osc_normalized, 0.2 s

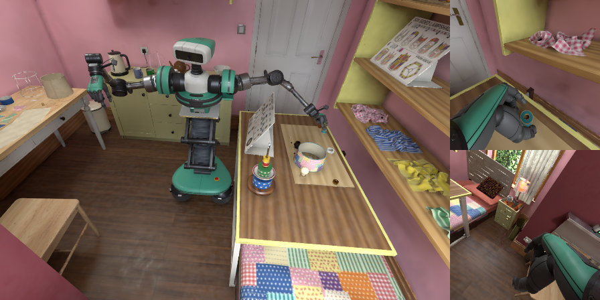R 416 -411 1156, 0 17 -99, 100 10 1, 39, tips 15 10 125, 15 83 126, 6 44 74, -10 40 66, -21 39 59. L 6 936 843, 31 50 -81, 85 -52 0, 33, tips 15 -14 124, 15 -79 126, 6 -44 74, -10 -40 66, -21 -39 60. Base. Camera 1386 252 1705, -77 -3 -64, -7 100 3

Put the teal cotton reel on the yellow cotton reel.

[0.000, 0.000, 0.000, 0.000, 0.000, 0.000, 0.19, 0.000, 0.000, 0.000, 0.000, 0.000, 0.000, 0.000, 0.000, 0.000, 0.000, 0.000, 0.000, 0.000, 0.000, 0.000, -0.005, 0.004, -0.081, 0.009, 0.003, 0.007, 0.32, 0.000, 0.000, 0.000, 0.000, 0.000, 0.000, 0.000, 0.000, 0.000, 0.000, 0.000, 0.000, 0.000, 0.000, 0.000, 0.000, 0.000, 0.000]
